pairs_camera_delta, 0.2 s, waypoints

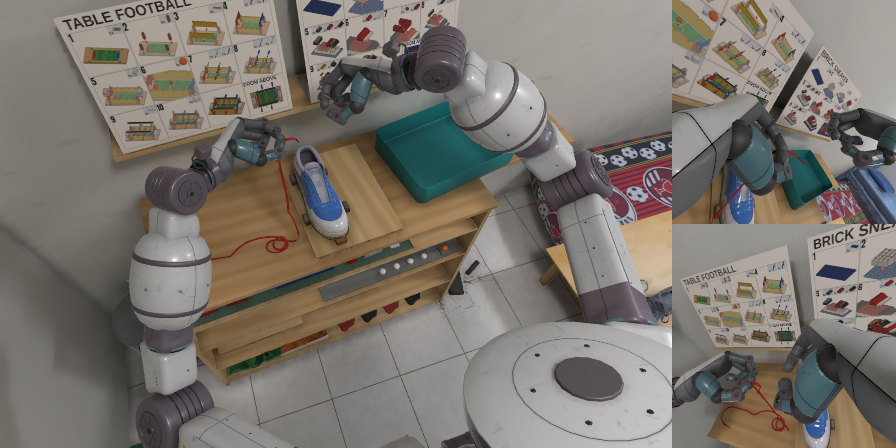R -20 -227 864, -64 64 41, -36 -73 58, 3, tips 24 42 133, 27 75 135, 9 55 93. L -110 -174 898, 91 -3 42, 26 81 -52, 0, tips 24 -49 133, 28 -64 136, 9 -56 78. Base. Camera 1826, 0 -54 -84

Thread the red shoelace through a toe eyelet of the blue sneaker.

R: position x=+4 y=-2 z=-1 rotation rx=-0.1 ry=+0.1 rz=-0.1 grip=+1 thumb thumb_x=+0 thumb_y=-1 thumb_z=+0 index index_x=+0 index_y=+0 index_z=+0 middle middle_x=+0 middle_y=+0 middle_z=-1 | L: position x=+0 y=+0 z=+0 thumb thumb_x=+2 thumb_y=-15 thumb_z=-8 index index_x=+3 index_y=+15 index_z=-10 middle middle_x=+0 middle_y=+0 middle_z=+0 | base forward=+0 left=+0 turn_left=+0.0
